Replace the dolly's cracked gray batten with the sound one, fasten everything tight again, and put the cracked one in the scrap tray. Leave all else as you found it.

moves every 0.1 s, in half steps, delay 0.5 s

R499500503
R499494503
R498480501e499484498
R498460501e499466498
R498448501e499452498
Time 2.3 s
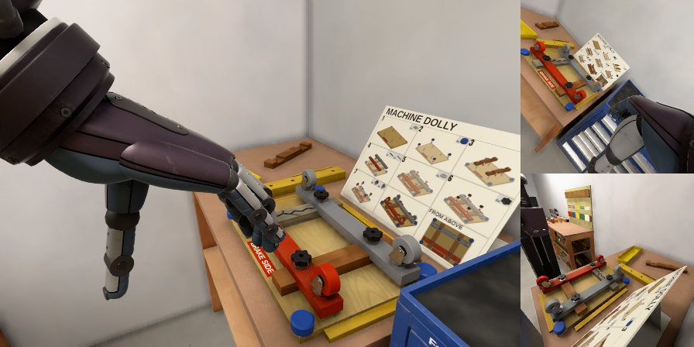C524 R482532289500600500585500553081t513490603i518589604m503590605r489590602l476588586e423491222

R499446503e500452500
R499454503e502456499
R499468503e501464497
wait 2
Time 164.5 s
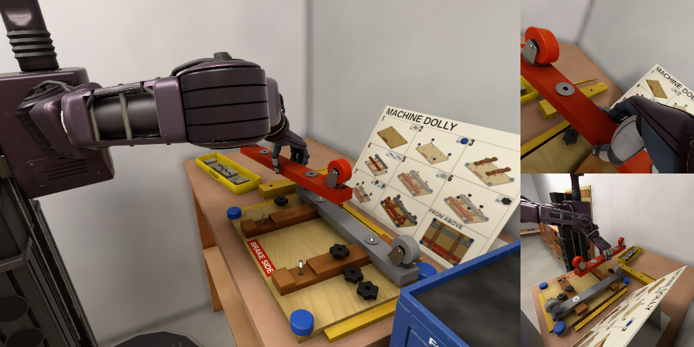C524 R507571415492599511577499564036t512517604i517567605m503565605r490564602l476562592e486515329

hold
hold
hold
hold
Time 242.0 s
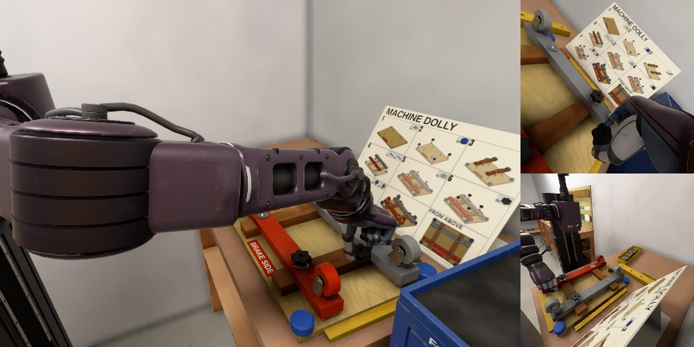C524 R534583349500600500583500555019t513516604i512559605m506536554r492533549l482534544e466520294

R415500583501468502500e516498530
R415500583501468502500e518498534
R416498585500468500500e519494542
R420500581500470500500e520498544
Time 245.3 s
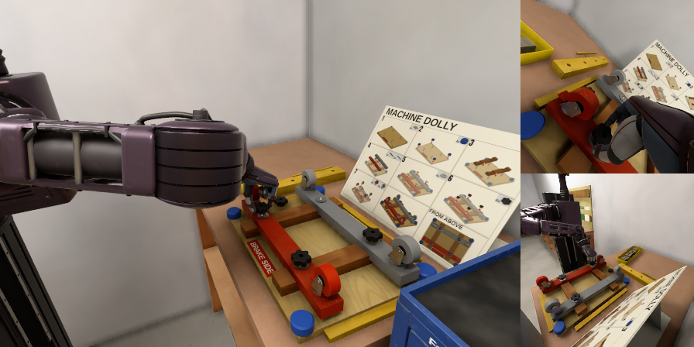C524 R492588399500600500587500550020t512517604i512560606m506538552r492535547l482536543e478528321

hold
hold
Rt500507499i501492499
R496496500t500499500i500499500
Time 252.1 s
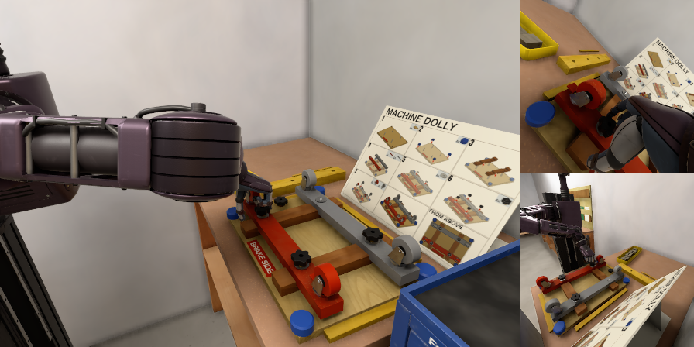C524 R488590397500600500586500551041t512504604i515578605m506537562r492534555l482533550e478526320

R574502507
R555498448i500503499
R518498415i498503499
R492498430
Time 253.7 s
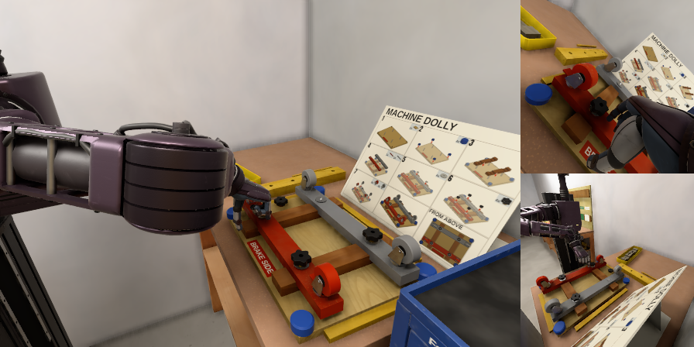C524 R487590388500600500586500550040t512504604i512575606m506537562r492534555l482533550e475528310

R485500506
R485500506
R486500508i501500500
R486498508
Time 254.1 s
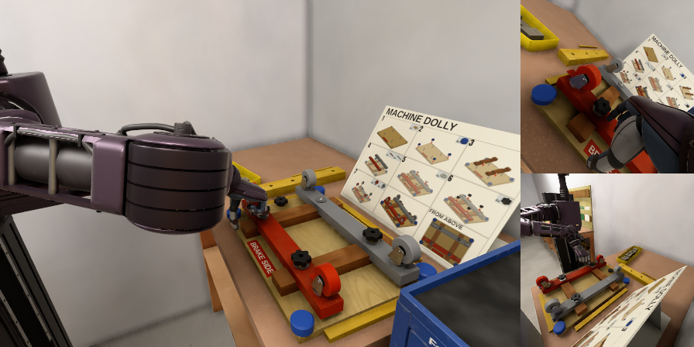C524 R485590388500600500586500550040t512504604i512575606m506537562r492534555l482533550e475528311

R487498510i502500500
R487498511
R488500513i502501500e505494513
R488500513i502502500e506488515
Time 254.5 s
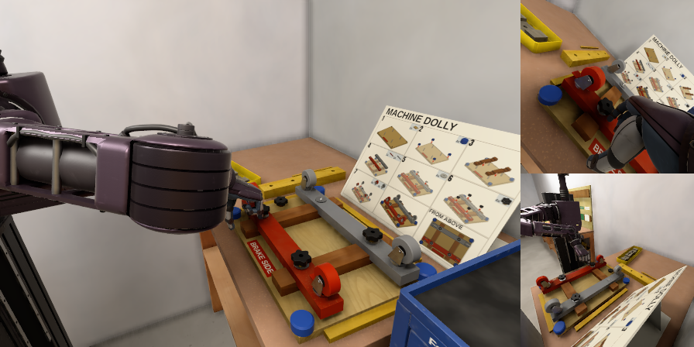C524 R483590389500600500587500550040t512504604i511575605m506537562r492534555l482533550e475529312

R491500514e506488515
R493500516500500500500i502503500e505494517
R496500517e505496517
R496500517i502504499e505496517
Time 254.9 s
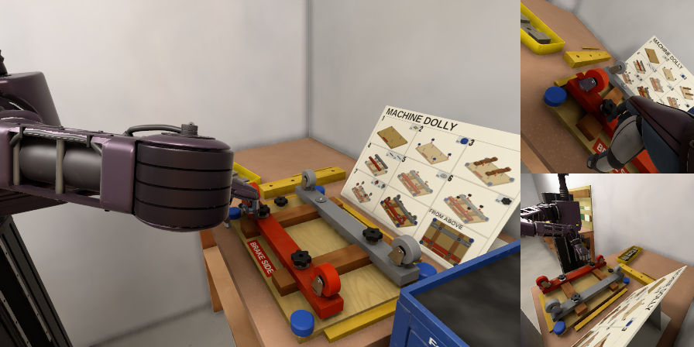C524 R481590390500600500587500550038t512504604i512573605m506537562r492534555l482533550e476529314

R498500516i501505499e505492513
R501500514e504490516
R506500515i500506500e503492514
R506500515e503494514
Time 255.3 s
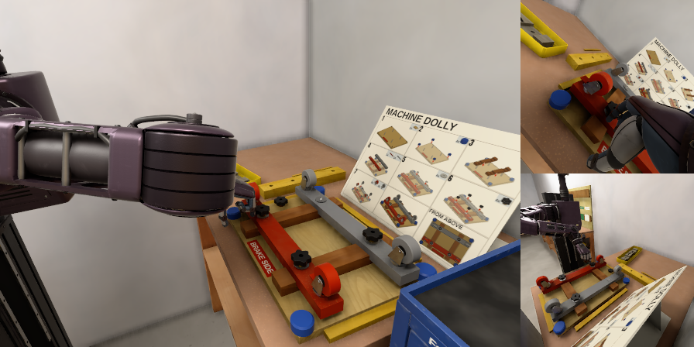C524 R479590392500600500587500550038t512504604i513572606m506537562r492534555l482533550e477527317

R508500514e503492514
R509500512i499507499e503488512
R513500510i498507499e502490510
R513500510e503492507
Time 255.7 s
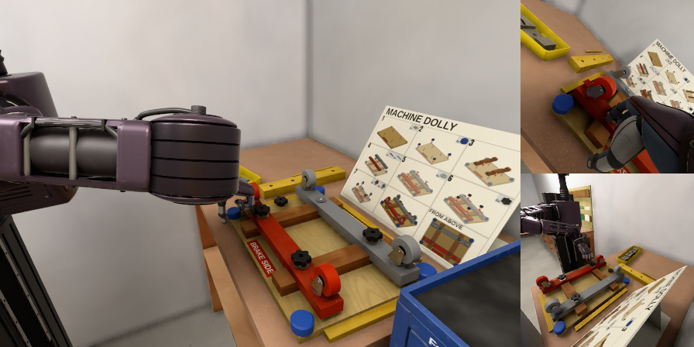C524 R478590394500600500587500550038t512504604i514573605m506537562r492534555l482533550e478526320

R514500509i497508499e501492508
R515500505
R517498504i497507499
R518498502i496506499
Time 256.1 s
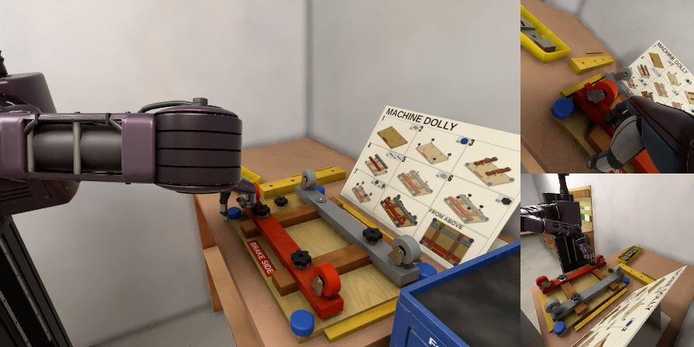C524 R479590397500600500586500550038t512504604i515573606m506537562r492534555l482533550e478525323

R518498502
R518500497
R517500495i496501499
R515500494i497498499
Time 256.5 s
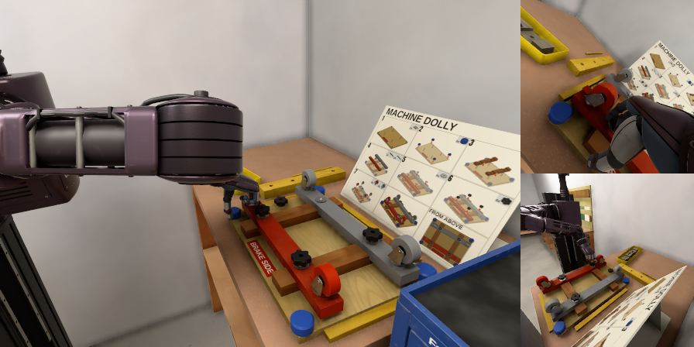C524 R481590399500600500586500551040t512504604i514575606m506537562r492534555l482533550e479523324

R513498495i497496499
R512498491i498495500
R509498490i498495500
R508500488i499494501
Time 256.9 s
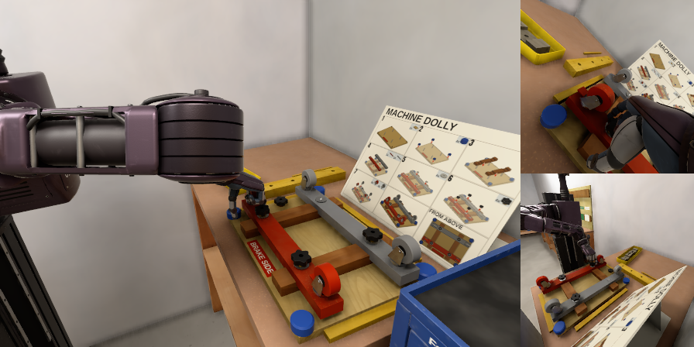C524 R484590399500600500586500551043t512504604i513581605m506537562r492534555l482533550e479523324

R506500489i499493501
R506498487i500493501
R503498486i500492501
R500500485
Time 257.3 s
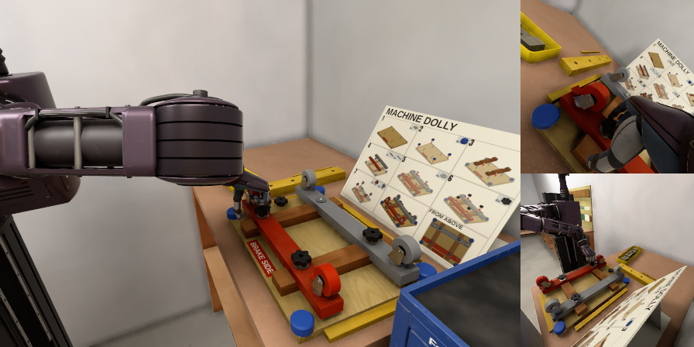C524 R487590398500600500586500550042t512503604i511580604m506537562r492534555l482533550e479523323

R499500486i501492501
R494500485i501492501
R492500486i501492501
R490500487i501491501
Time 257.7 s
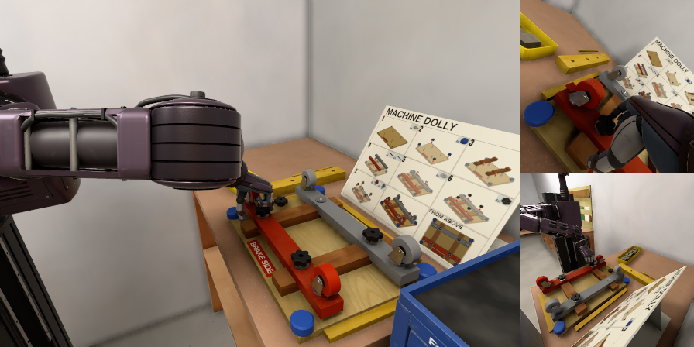C524 R488590396500600500587500550041t512504604i511578605m506537562r492534555l482533550e478523321

R490500487
R487500488
R486500491i502490500
R484500491
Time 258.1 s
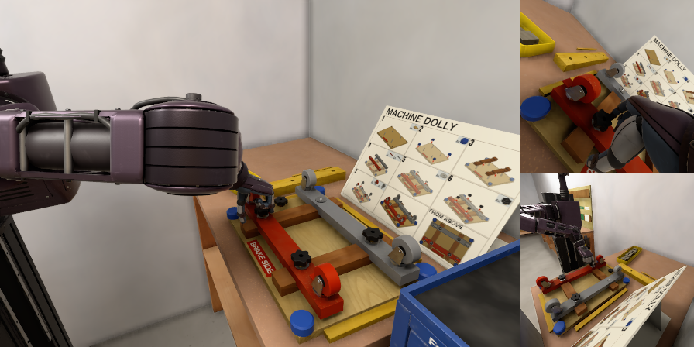C524 R489590393500600500587500550041t512504604i511577605m506537562r492534555l482533550e477523318

R484500491
R483500494
R481500497i502493500
R484498498i501501500e499494498
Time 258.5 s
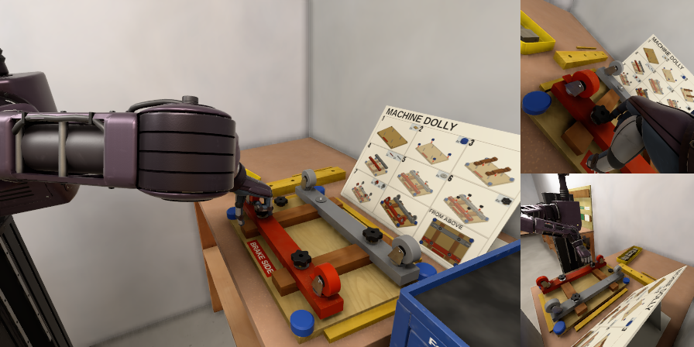C524 R488590391500600500587500550040t512504604i511576605m506537562r492534555l482533550e477523316

R485500500i501504500
R486500501i501505500
R484500504i501505500
R484500504i501505500
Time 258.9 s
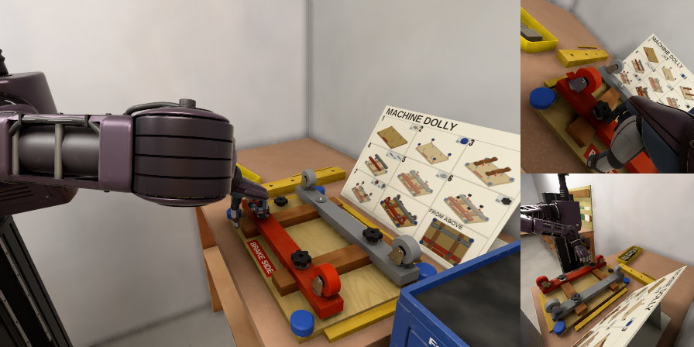C524 R485590390500600500587500550036t512504604i513568605m506537562r492534555l482533550e476523314

R485500506
R487500510i501504500
R487500511
R486500514
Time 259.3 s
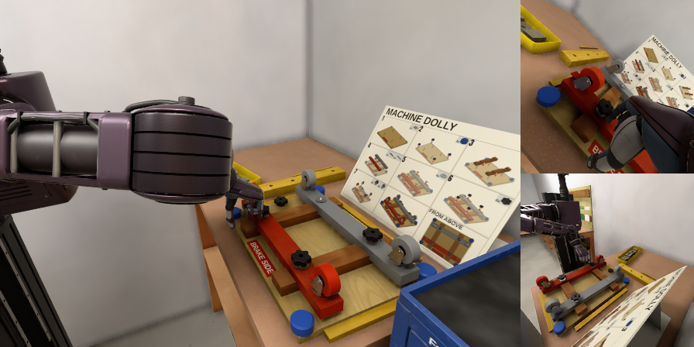C524 R483590389500600500587500550037t512504604i512571605m506537562r492534555l482533550e476523315

R488500513i503504500
hold
hold
Ri501504500
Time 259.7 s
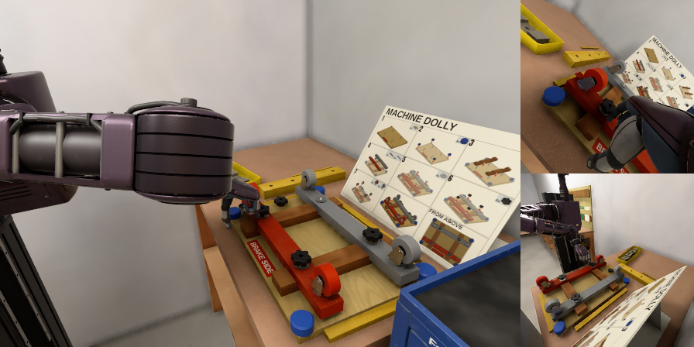C524 R481590389500600500587500549039t512504604i512574605m506537562r492534555l482533550e476523315

hold
hold
R496498500
R491498495
R505498485i500503500
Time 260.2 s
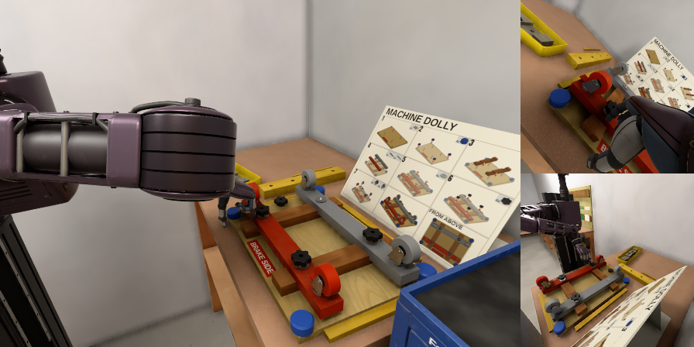C524 R479590391500600500587500550039t512503604i513574605m506537562r492534555l482533550e477524317

R523500476i499499500
R542498481i499498500
R551498497i499497500
R549498519e504490509
R538500536e511488532
R524500549
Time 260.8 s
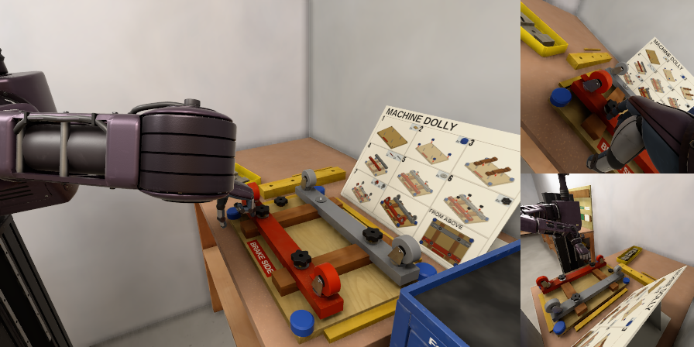C524 R479590390500600500587500550041t512503604i514577605m506537562r492534555l482533550e477524316

R511498556
R503498546
R503496529
R503498512499478498500
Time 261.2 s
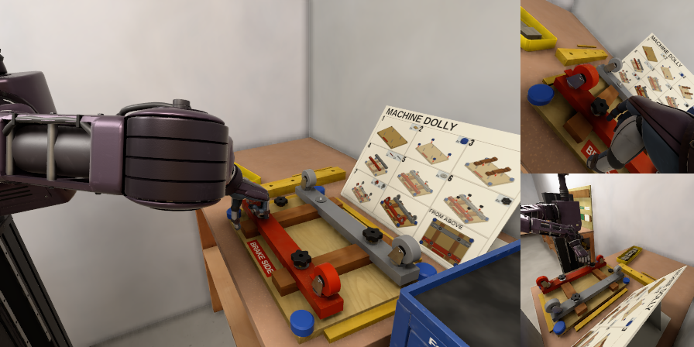C524 R487590388500600500587500550040t512503604i513575605m506537562r492534555l482533550e476523313

R501498504500448500500
R498500501500426500500e490478465
R497498499500418500500
R498498501502438499500
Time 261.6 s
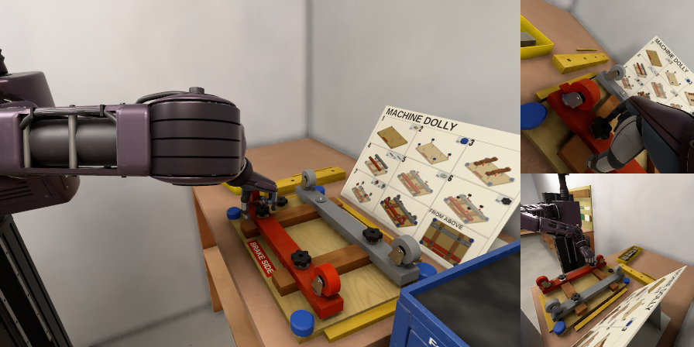C524 R491590398500600500587500550039t512504604i513575605m506537562r492534555l482533550e478522322

R501496502502466499500
hold
hold
hold
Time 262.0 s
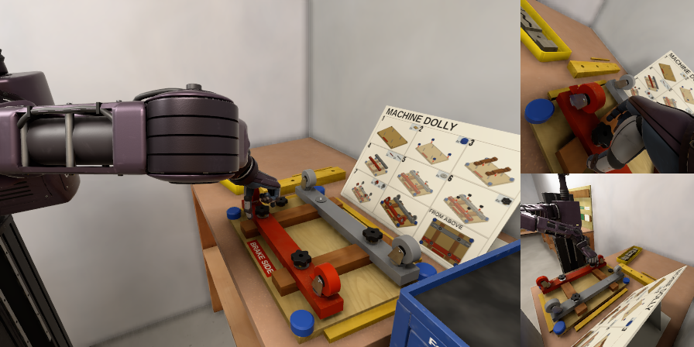C524 R492589399500600499570501571039t512504604i513575605m506537562r492534555l482533550e478520319

hold
hold
Rt500505500i500496500
hold
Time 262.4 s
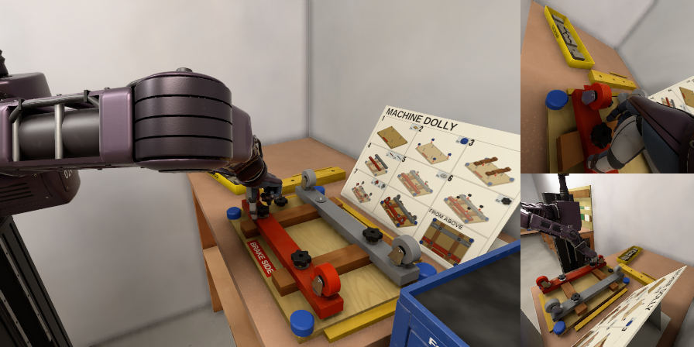C524 R492589399500600500548500588039t512504604i513574605m506537562r492534555l482533550e477517318

Rt500505500i500496500
R496500501t500504500i500496500
Rt500504500i500495500
Rt500504500i500496500
Rt500504500i500495500
R498498501t500504500i500495500
Rt500504500i500494500
Rt500504500i500497500
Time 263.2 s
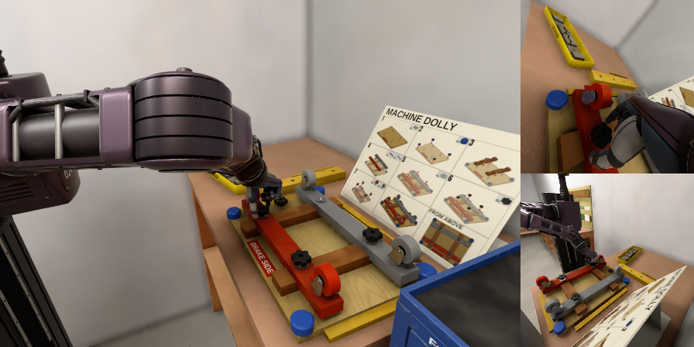C524 R492589399500600500548500588032t512509604i513570605m506537562r492534555l482533550e477517318

Rt500504500i500499500
Rt500502500i500495499
Rt501510498i502486497m500500499r500500499l501500499
Rt502518496i503478494m500500497r500500497l501500498
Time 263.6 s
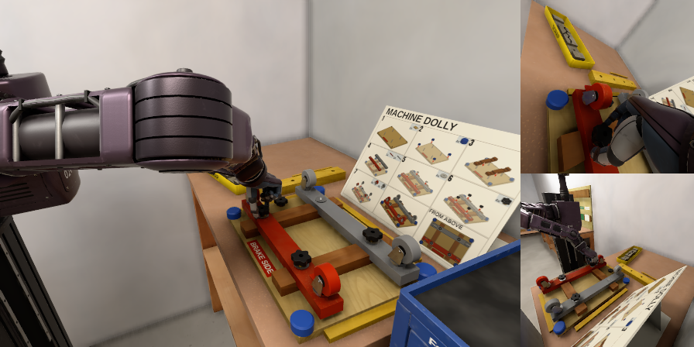C524 R492589399500600500548500588024t512513604i513564606m506537562r492534555l482533550e477517318

R498500501500506500500t502521494i503476492
R496500500500524500500t502522494i503476492m500500497r500500497l501500498
R496498500500544500500m500500497l501500498
R498498501500556500500r500500498e505518513
R498498501500558500500t505521494m500500497r500500498l500500498
R498498501499556498500
R497498499499558498500t506522494m500500498r500500498l500500498
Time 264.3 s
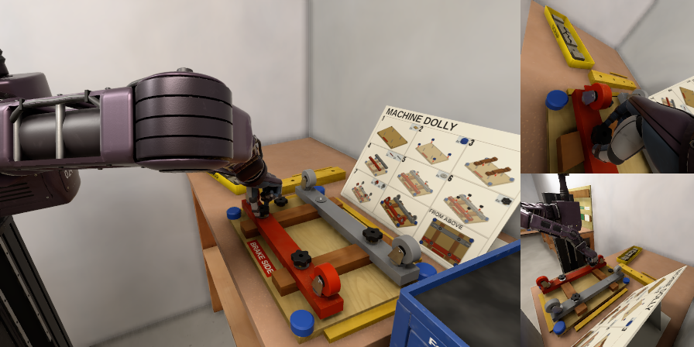C524 R492589399500600500548500588019t512517604i513560605m506537560r492534553l482533548e477517318

R497498499500558500500m500500498l500501499e508510536
R497500499500556500500e508492546
R496500501500556500500t506522494m500501498r499501499l500501499e508472557
R496498500499554498500e505468561
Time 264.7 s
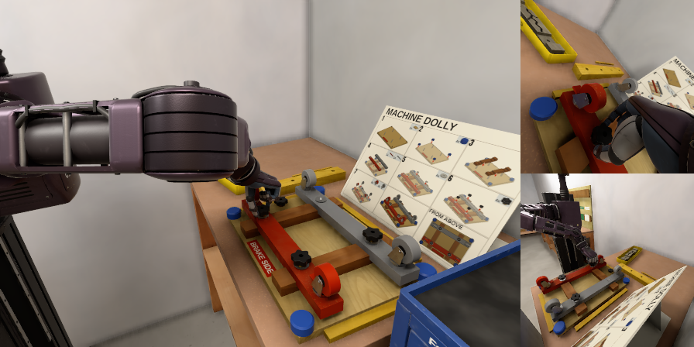C524 R492589399500600500573500569018t510518604i514560605m506537556r492533551l483533546e478520320

R496498500500542500500e501474551
R497498499498528501500t509522494r500501499l500501499
R497498499498520501500e500484526
R496498500500518500500e499484524
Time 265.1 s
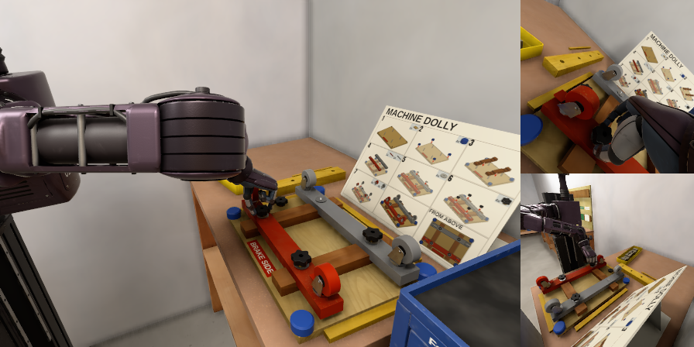C524 R492589399500600500592500538018t511518604i515561605m506537554r492533549l482533544e479522326

R496498501500520500500t510522494r500501499
R496498501500518500500e498486522
hold
hold
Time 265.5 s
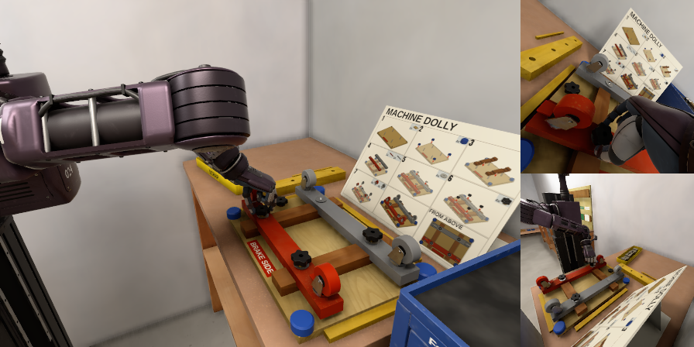C524 R492589399500600500599500511018t509518604i515560605m506538552r491534548l482534543e480517335

R496498501500502500500t511522493
hold
Rt511520494i501478493r500501500
Rt505509498i500490498
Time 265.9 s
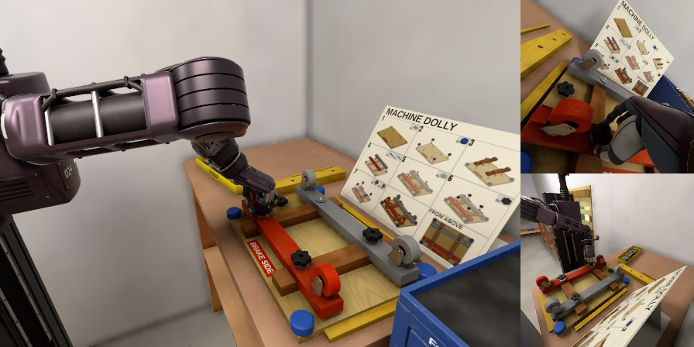C524 R492589399500600500600500499018t510518604i515560605m506538552r492535547l482535543e480515339

R496496501t499499500i500501500r500499500e499492507
Rt499497500i500502500r500499500e497486510
R497492499t499495500i500504500
R501482502500496500500t500489500i499510500m500499503r500500501l500499502
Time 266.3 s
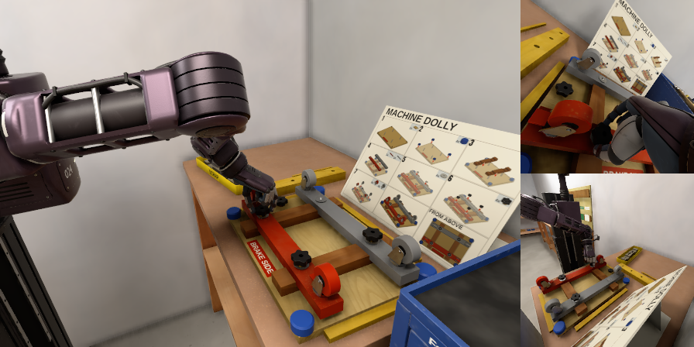C524 R492589399500600500600500498018t511518604i515560605m506538552r492536547l482535543e480514340

R507468506500492500500t501491500i498510500m500498506r500499505l500498504
R527464519500484500500t502495500i498505499m500499507r500499504
R552468533500476500500m500500505
R569480554500468500500i499499500m500501504r500500502l500500501
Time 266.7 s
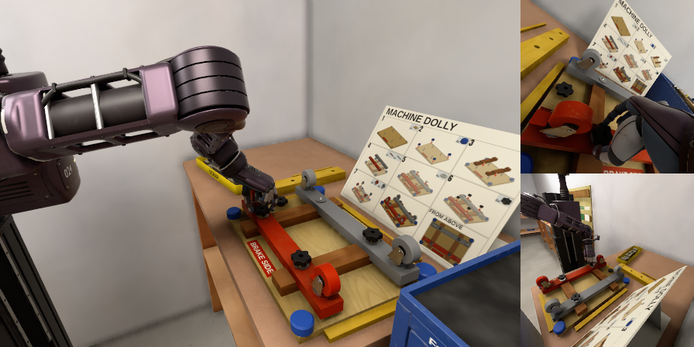C524 R491589399500600500600500497022t511516604i515563606m506538552r492535547l482535543e479513341

R572492573500464500500l500500501e500504537
R548500588499466498500r500500502l500500501
R514502595499468498500r500500502l500500501
R488520584501474497500l501500501
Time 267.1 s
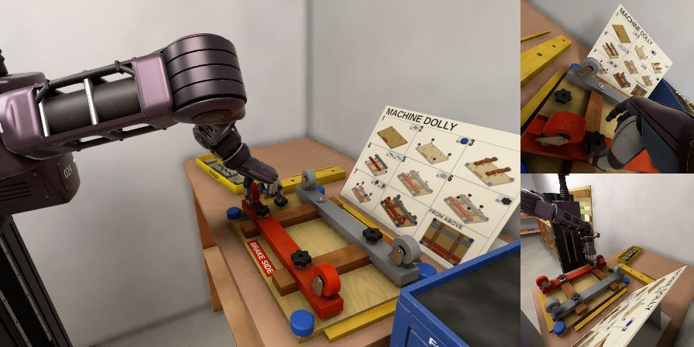C524 R493585400500600500600500502035t511507604i514573606m506536558r492534551l482533546e479509340

R481542561502482499500r500500502l501500503
R485554534l500500501
R493550514500496500500l500500501
R495534504
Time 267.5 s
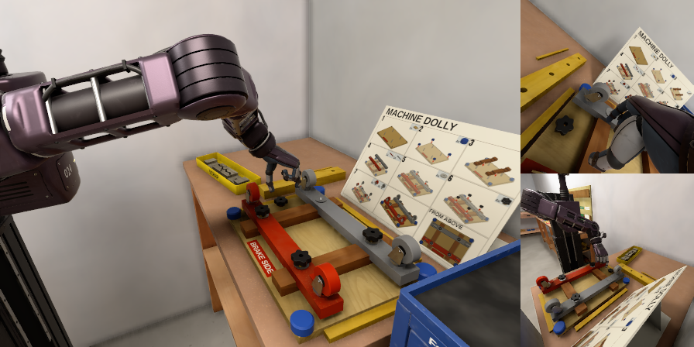C524 R507582414500600500597500526035t512507604i513572605m506537562r492534553l482533547e479510345

R498516501
Re499496503
hold
hold
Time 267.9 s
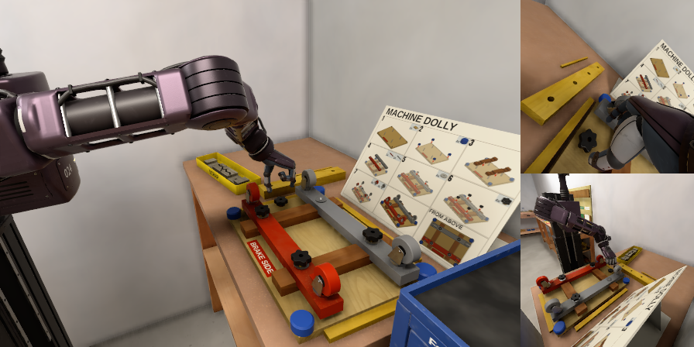C524 R504590425500600500593500536035t512507604i513572605m506537562r492534555l482533549e478516354

hold
R496512501
R494524502
R495532504
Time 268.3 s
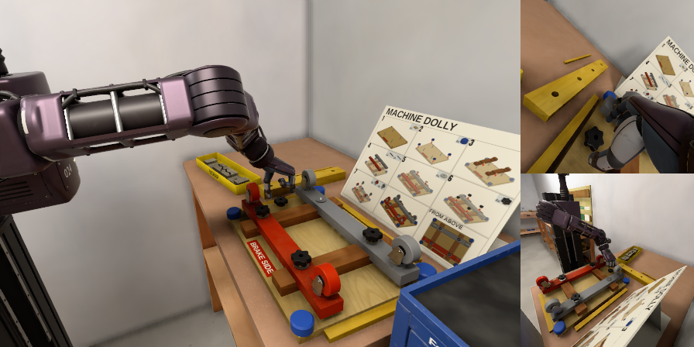C524 R504593425500600500593500536035t512507604i513572605m506537562r492534555l482533550e478519355

R497528503
R498518501e501522497
hold
hold
hold
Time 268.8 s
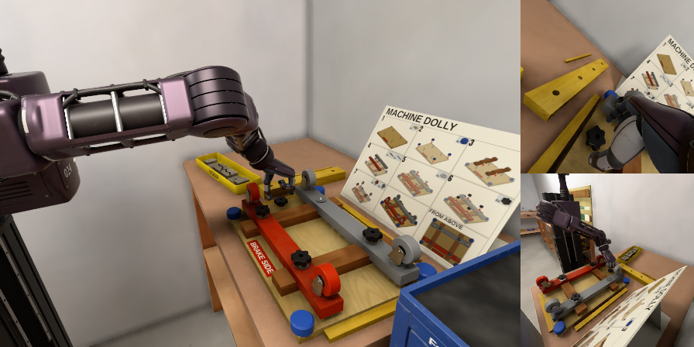C524 R504595425500600500593500536035t512507604i513572605m506537562r492534555l482533550e478520356

hold
hold
hold
R499498503
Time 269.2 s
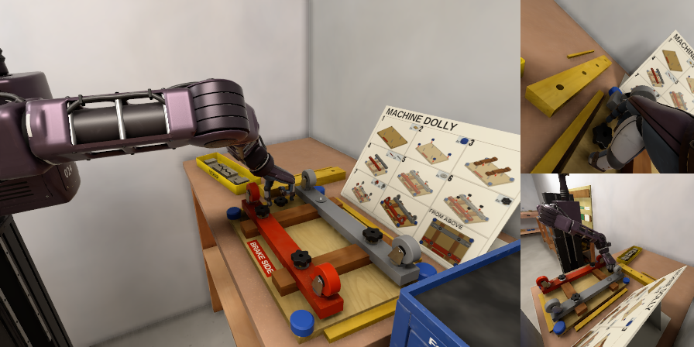C524 R504599425500600500593500536035t512507604i513572605m506537562r492534555l482533550e478524356

hold
R498498501
R498498501
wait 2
Rt500506500i500496500
hold
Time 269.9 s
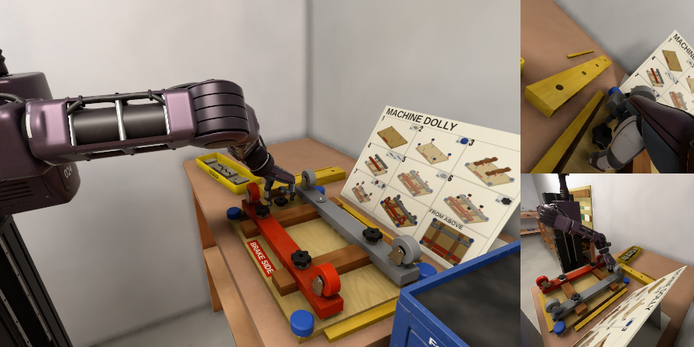C524 R504599425500600500593500536035t512507604i513572605m506537562r492534555l482533550e478524356

Ri500496500
Rt500504500i500495500
Rt500504500i500495500
Ri500495500
Rt500504500i500494500
Ri500494500
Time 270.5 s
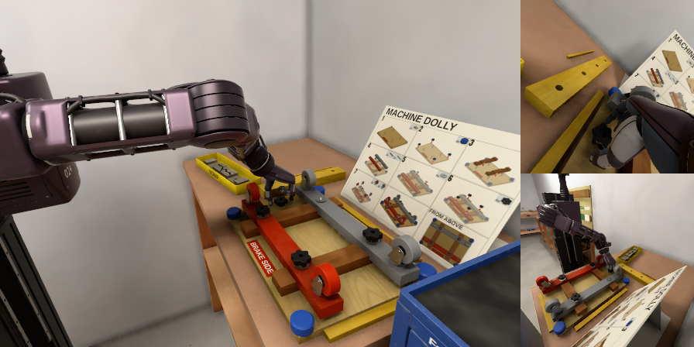C524 R504599425500600500593500536029t512511604i513569606m506537562r492534555l482533550e478524356

Ri500496499
Rt501508499i501492498m500500499r500500499l500500499
Rt502514498i502488497m500500497r500500497l500500498
Ri502488497l501500498
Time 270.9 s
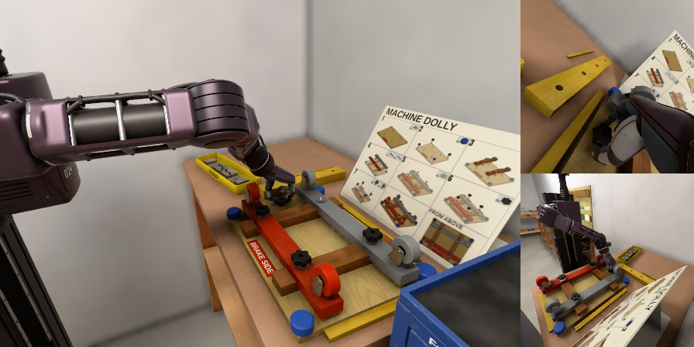C524 R504599425500600500593500536023t512515604i513563606m506537562r492534555l482533550e478524356

R497492499500498500500t501515497i501487497m500500497r500500498l501501498
R497480499500492500500m500500497r500500498l501501498
R498458501502482499500r500500498l500500498
R498438501500472500500i502486497m500500497r500500498l500500498
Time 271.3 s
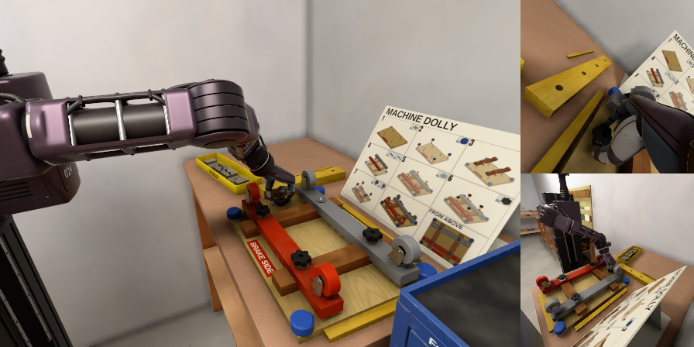C524 R504599425500600500593500536021t512515604i512561605m506537562r492534555l482533549e478524356

R500430494499464498500e502446462
R502432484500460500500m500500498r500500498l500500498
R511448468500458500500m500500498r499500498
R522468448500460500500
